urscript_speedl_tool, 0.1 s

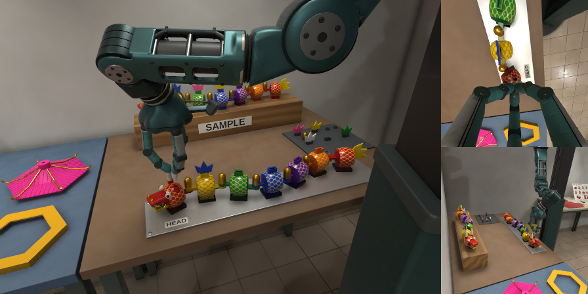R -113 281 450, 0 100 0, -41 0 -91, 3, tips 0 -10 152, 8 4 151, -10 6 151. Base. Camera 1187, -2 47 88, 100 5 0

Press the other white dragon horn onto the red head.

speedl(in_tool([0.000, 0.000, 0.000, 0.00, 0.00, 0.00]), a=5)
rq_move(232)
set_thumb([0.000, 0.000, 0.000])
set_index([0.000, 0.000, 0.000])
set_middle([0.000, 0.000, 0.000])
set_base([0.000, 0.000, 0.00])
